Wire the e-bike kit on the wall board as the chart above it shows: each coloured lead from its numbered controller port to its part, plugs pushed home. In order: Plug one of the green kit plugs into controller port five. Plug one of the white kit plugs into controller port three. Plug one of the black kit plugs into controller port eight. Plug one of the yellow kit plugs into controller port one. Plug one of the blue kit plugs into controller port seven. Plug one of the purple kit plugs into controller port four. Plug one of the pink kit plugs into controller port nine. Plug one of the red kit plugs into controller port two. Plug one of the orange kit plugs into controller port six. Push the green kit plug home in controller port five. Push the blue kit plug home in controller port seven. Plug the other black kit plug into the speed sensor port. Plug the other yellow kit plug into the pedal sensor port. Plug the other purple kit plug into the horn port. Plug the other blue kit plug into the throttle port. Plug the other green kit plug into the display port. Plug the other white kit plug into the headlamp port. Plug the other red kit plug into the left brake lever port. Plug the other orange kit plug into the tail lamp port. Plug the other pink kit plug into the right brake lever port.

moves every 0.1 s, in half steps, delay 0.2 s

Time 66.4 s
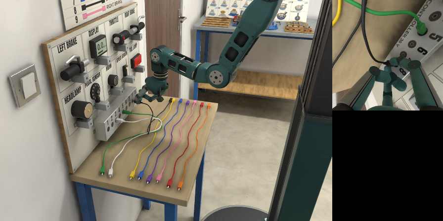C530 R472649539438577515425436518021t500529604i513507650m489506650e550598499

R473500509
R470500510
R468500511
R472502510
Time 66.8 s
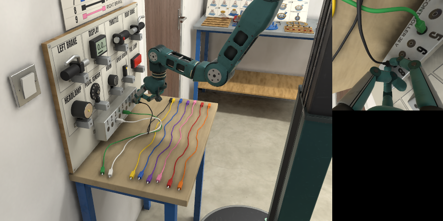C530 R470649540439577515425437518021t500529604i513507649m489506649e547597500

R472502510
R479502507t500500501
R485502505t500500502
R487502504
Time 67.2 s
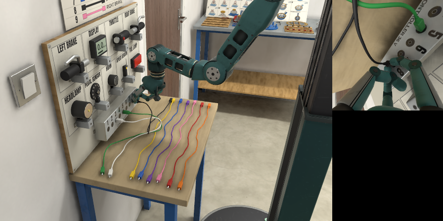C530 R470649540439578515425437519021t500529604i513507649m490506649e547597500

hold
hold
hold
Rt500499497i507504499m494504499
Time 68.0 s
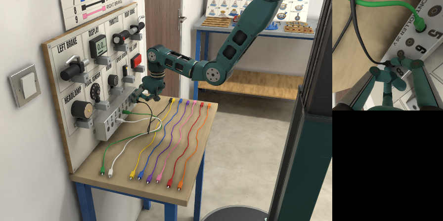C530 R468649541438577515425436518027t500528603i517510648m486508648e547597500

Rt500500501i497499502m489506505
Rt500500502i495497502m492505504
Ri498499501m494503504
Rm496502503
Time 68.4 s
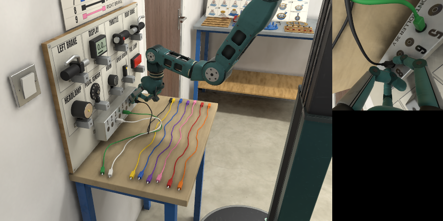C530 R469649540438577515425436518031t500529604i518511650m482511649e547597500

Rt500500501m498501503
Rm498501503
hold
R498498501i500500499m496502503
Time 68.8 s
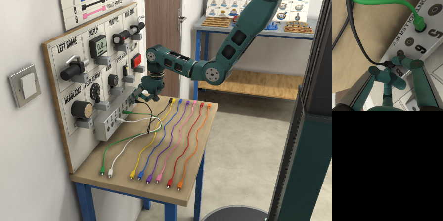C530 R469649541438577516425436518029t500529606i517510651m483510650e547597500

R510482499m495503502
R525464498500502500500m494503501
R539454504500514500500m496502499
R546456512501528502500i500500501m502499499
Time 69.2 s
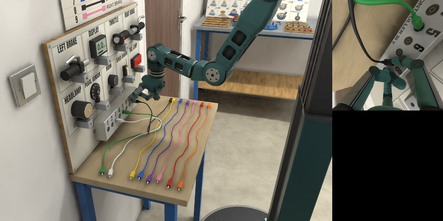C530 R472644540438577516425436519032t500529607i517510650m479512652e549598500

R544470519501536504500i500500502m504498500
R537484523501536504500
R534494527501538504500m503498501
R533496529501538504500
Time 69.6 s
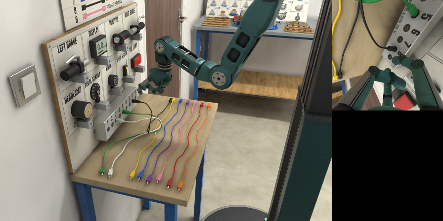C530 R480638544442576530432435534031t500529607i517510652m481511652e554600497

R535500528501538502500
R535498528501538502500
R535498528501538502500i500500501
R533500529501538502500
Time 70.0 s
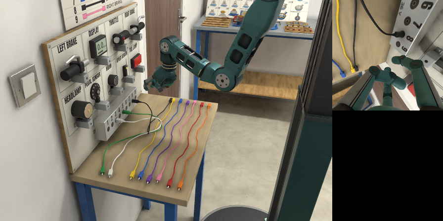C530 R488638551452574547447433552029t500529607i517510652m483510652e557601496

R531502530500538500500
R531502530500538500500
R531502530497538499500
R530504528497536499500
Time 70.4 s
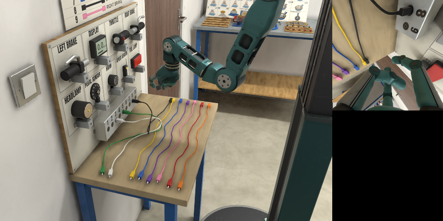C530 R494638557464574557461433563029t500529607i517510653m483510652e558601496

R528508528497538497500
R528512527497538497500
R523516526497538497500
R523520524497536499500
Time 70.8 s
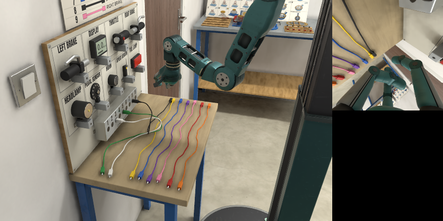C530 R501640563481576562479435573029t500529607i517510653m483510652e557601499

R520526523497536499500
R518530523500538500500
R515536520500538500500
R512542517500536500500
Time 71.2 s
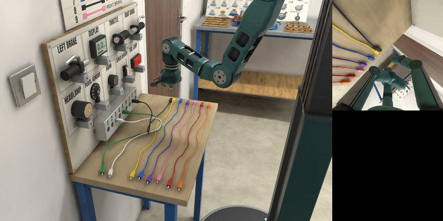C530 R506645568499577564498436577029t500529607i517510653m483510652e555599501

R507542515500532500500
R504538511501526502500
R502532506501518502500
R499524504500512500500
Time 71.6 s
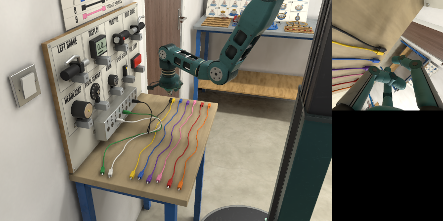C530 R508653571514577563516436575029t500529607i517510653m483510652e552598504

R498514501
hold
hold
hold
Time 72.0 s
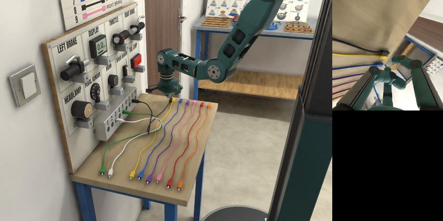C530 R508657571517577562520436574029t500529607i517510653m483510652e551597505

R508508499497504491500
R514518497493508479500
R509520497493506473500
R502518499493504473500
R498514501494500483500
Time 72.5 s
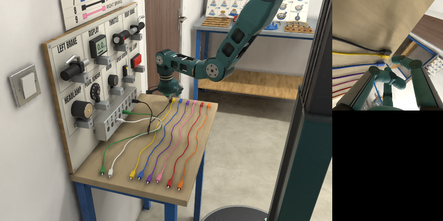C530 R510659571526576559517436575029t500529607i517510653m483510652e546594508

R500510500
R502508499
R502504499
hold
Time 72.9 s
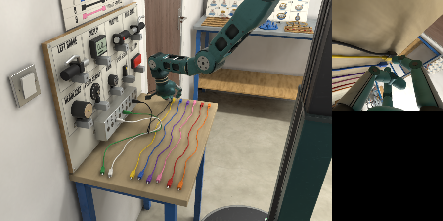C530 R510662571534575557511437577029t500529607i517510653m483510652e542590511

Ri499500499
hold
Ri499499499
hold
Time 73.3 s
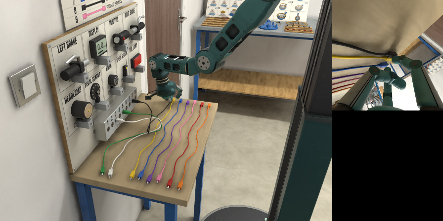C530 R510662571534575557511437577029t500529607i517510652m483510652e542590511

hold
R500502500i499500501
R494502502
R489502504i500500502
R482502504i502501502
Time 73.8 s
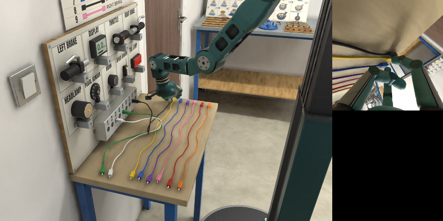C530 R510662571534575557511437577027t500529607i515509652m483510652e541590511

R479502505i505503503
R475504506i508505503
R477502508i510506503
R484494508500500500500i506503500
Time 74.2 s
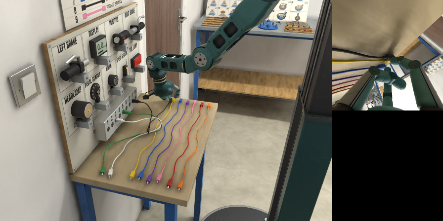C530 R506662572534575556511437577031t500529607i519511654m483510652e537587514

R494486502501500502500i499499499
R509482497504500511500i495497498
R520482491507500521500
R528490489509500527500
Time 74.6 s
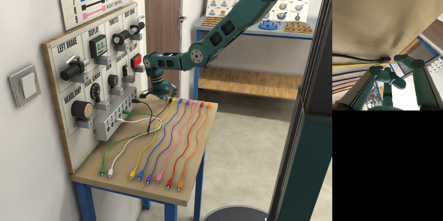C530 R504660573532576557512437576032t500529607i521512654m483510652e538587513

R527496491509500527500i498499499
R517500494506500517500
hold
hold
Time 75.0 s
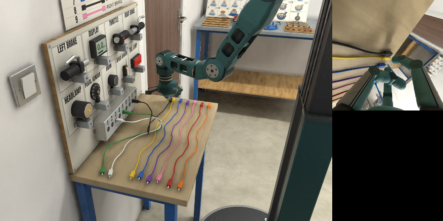C530 R509659570519577561523436573029t500529607i518510652m483510652e551597505

hold
R501500478500490500500
R502498455500478500500
R499502429500468500500
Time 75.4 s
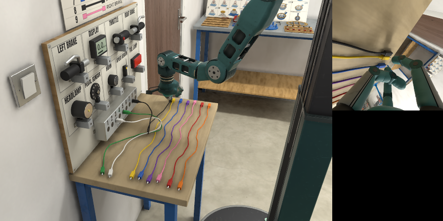C530 R509659570518577562522436574029t500529607i517510652m483510652e552598504

R494504418500464500500
R493514422500464500500
R493520441500470500500
R494526464500480500500
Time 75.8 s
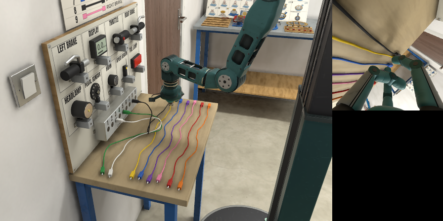C530 R507660554502577564504436577029t500529607i517510652m483510652e561603493

R497524484500490500500
R501520497
R502514506
R503508516500508500500
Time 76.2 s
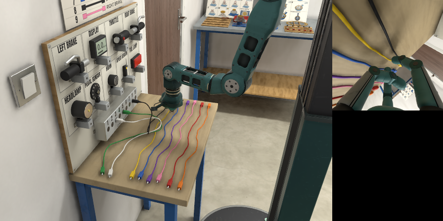C530 R507664550496576564496436576029t500529607i517510652m483510652e563604490

R506502525500516500500
R506500532500522500500
R504500532500524500500
R504500532500524500500
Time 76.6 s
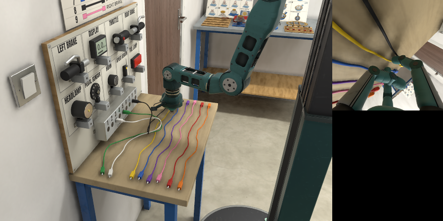C530 R508665554502576564503436576029t500529607i517510652m483510652e561603493

R501498534500524500500
R496498533500522500500
R491500530500520500500
R489500529500516500500
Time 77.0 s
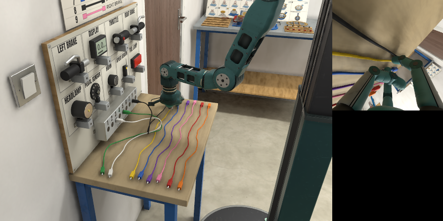C530 R508665561513576563516436575029t500529607i517510652m483510652e556600498

R489500529500512500500
R496498525
R503500520
R508500516
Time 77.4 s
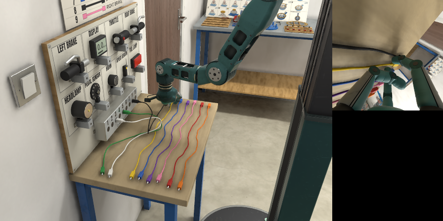C530 R507665567519576562522436573029t500529607i517510652m483510652e550597503

R509500516
R509500514
R506500511
hold
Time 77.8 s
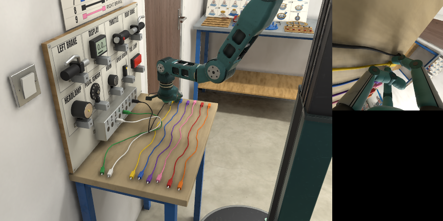C530 R508665570519577562522436573029t500529607i517510652m483510652e551597505

hold
hold
R501500502i493496501m507496501
Ri486492493m514492493
Rm514492493
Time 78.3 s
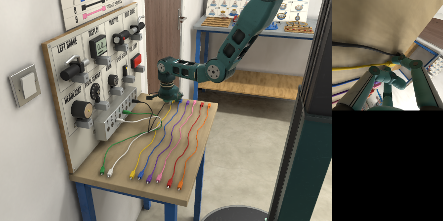C530 R509665571519577562522436573028t500529607i516509653m484509653e551597505

Ri486492492m514492492
Ri487492492m513492492
hold
hold
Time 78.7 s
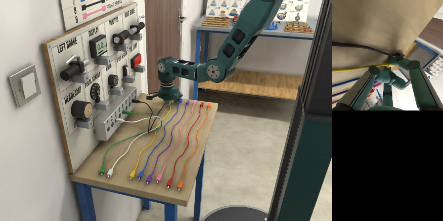C530 R509666571519577562522436573021t500529607i512507651m488507651e551597505

Rt500500499
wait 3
R499474496
R497446491500498500500
R491424480500490500500
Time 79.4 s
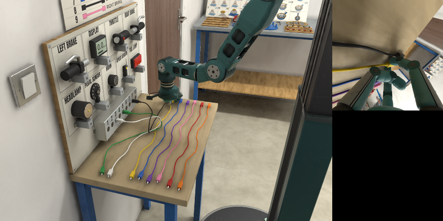C530 R509664571519577562522436573021t500529606i512507651m488507651e551597505

R487416466500478500500
R482420458500468500500
R480430452502464499500
R479438450505462503500
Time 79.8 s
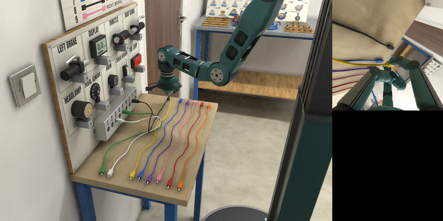C530 R506648565510577563513436576021t500529606i512507651m488507651e554599500

R479446450508462504500
R478452446511464507500
R475458445514466510500
R473464439514464510500
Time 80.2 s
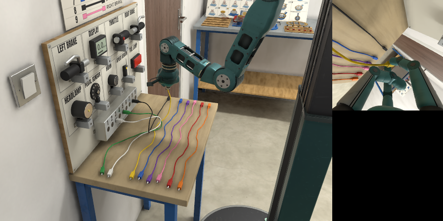C530 R501636554490573567495432573021t500529606i512507651m488507651e558602494

R471472432511462509500
R466478425506462506500
R465482419506462504500
R463488413505462503500
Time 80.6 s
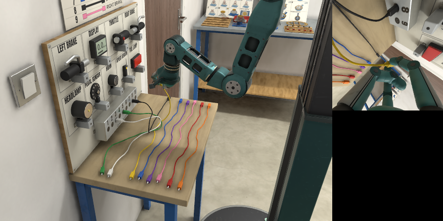C530 R494629541467567567481426564021t500529606i512507651m488507651e564604487

R459494408503460503500
R457498403501460502500
R456502401499460498500
R454506399501460496500
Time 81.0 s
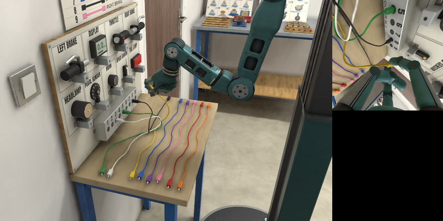C530 R485628522449564557466424555021t500529606i512507651m488507651e567605483

R452510400501460496500
R454512399500460494500
R454514399500462494500
R453518402499462492500
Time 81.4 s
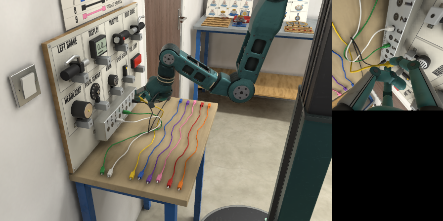C530 R475629501437566542449425542021t500529606i512507651m488507651e563604481

R453526410498462488500
R458546432499466484500
R465564457498474482500
R468568485498486488500
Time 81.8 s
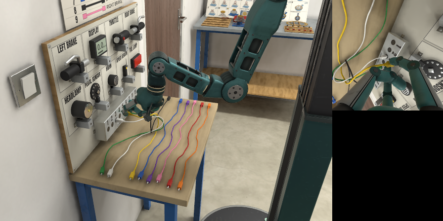C530 R466635482434571525434430527021t500529606i512507651m488507651e554602478

R469558502499494496500
R470538510
R473518509
R481504506
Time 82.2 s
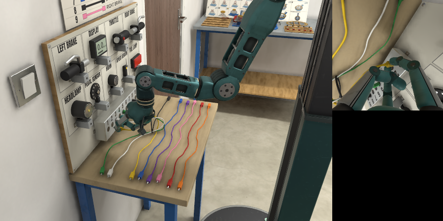C530 R459648481437575520429434523021t500529606i512507651m488507651e548600478

hold
hold
hold
hold
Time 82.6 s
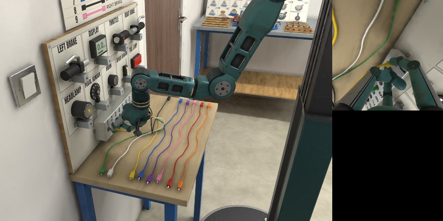C530 R457648481437575520429433523021t500529606i512507651m488507651e546599478

R498502501
R496504501
R492502503
R491500503
R487500504
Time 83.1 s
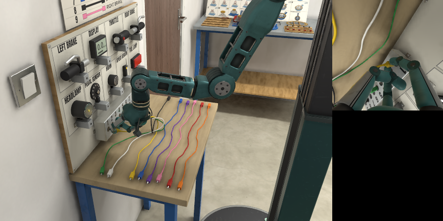C530 R456649482437575520429433523021t500529606i512507651m488507651e546599478

R485500505
R478500505
R473500507
R469502508
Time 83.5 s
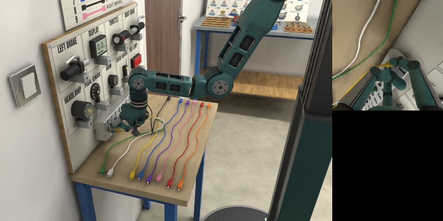C530 R454649482437575520429434523021t500529606i511507650m488507651e543598478

R465500509t500500498
R471502508
R473500507t500500499
R478500505t500500501
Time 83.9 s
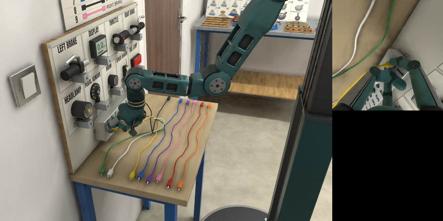C530 R453649483437575520428434523021t500529604i511507650m488507650e541596479

R485500505t500500502
R487500504t500500502
R487500504501500502500
hold
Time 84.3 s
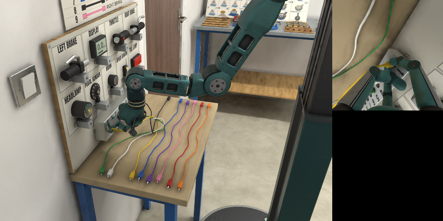C530 R453649483437575520429434523021t500529606i512507650m488507650e542597479

hold
R485500505t500499497i506504499m494504499
hold
Rt500500499i506504499
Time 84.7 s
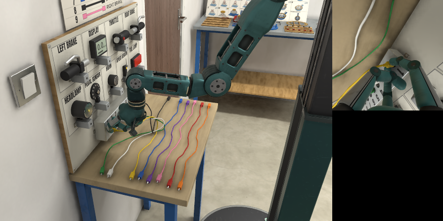C530 R453649483437575520429434523021t500529605i512507650m488507650e542597478

Ri508504500m492504500
Ri507504503m495503502
Rt500500501i507504504m494504504
Rt500500502i503502503m499501503
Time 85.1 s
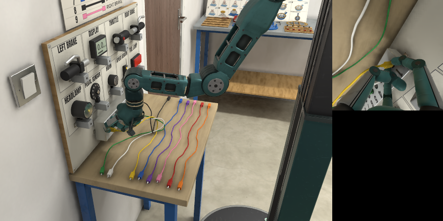C530 R451649483437575520429433523031t500529604i518510648m481511649e541597479

Ri500500503m502499502
Ri497499502m503498502
Ri496498502m504497501
hold
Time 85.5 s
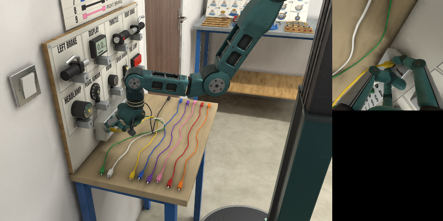C530 R451649483437575520429433523029t500529606i517510651m483510652e541597479

hold
R511482496
R526464489500496500500i506504499m494504499
R535454480500484500500m495503499
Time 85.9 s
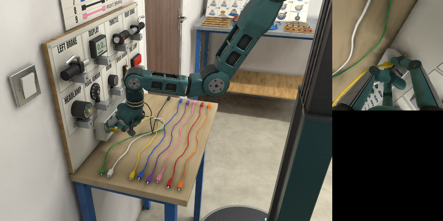C530 R452648483436574520429433523026t500529607i515509652m485509652e542597479

R537456473500472500500i503501499m498501499
R529470473502472499500i499500501m501499501
R514488485i498499502
hold
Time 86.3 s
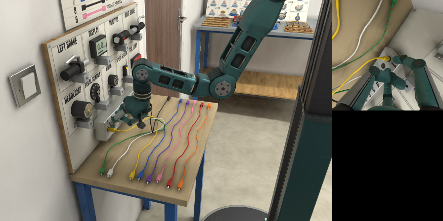C530 R459639478434574511427433512032t500529606i519511651m482511651e548600478

hold
R506498494500492500500
R516496484500482500500
R523494473500472500500
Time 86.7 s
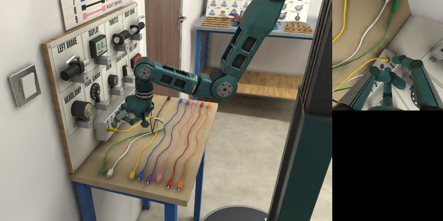C530 R459639477434575509426433509030t500529606i518510652m483510652e548600478

R525496468500466500500
R528498465500462500500
R528498463499462503500
R526498464499462503500
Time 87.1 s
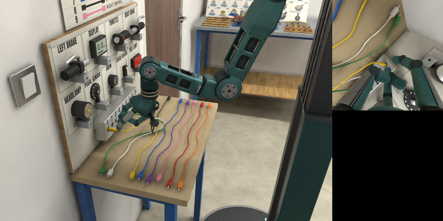C530 R464638470434575494426433492030t500529606i518510652m483510652e553601478

R526498464501462504500
R526500464501462502500
R527502466501462502500
R525504466500462500500
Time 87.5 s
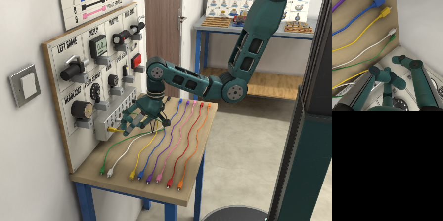C530 R470638462436573476432432472030t500529606i518510652m483510652e557603478

R525506466502462499500
R522508465501462497500
R521510468501462496500
R518514471503462495500
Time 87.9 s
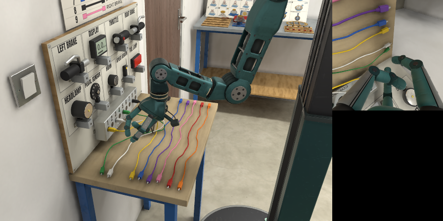C530 R475639455445574460442433454029t500529607i518510652m483510652e559603478

R516520472503462495500
R515526474501462497500
R513530477501462497500
R510538480501462497500
